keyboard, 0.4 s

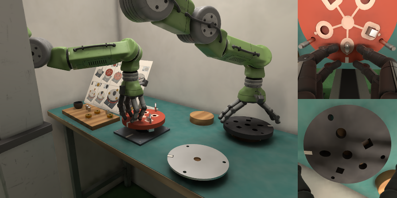R 383 350 768, 0 100 0, -100 0 7, 126, tips 19 -101 127, 18 102 129, -18 102 129, -18 -101 130. L -72 320 777, 0 100 0, 73 0 -69, 34, tips 18 25 146, 18 -25 146, -18 -20 146, -18 20 146. Base. Camera 406, -1 30 95, 100 2 0

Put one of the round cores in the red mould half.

L> a36 r40 w43 q5 x15 thumb 0 -1 -1 index 0 2 -1 middle 0 1 0 ring 0 -2 0
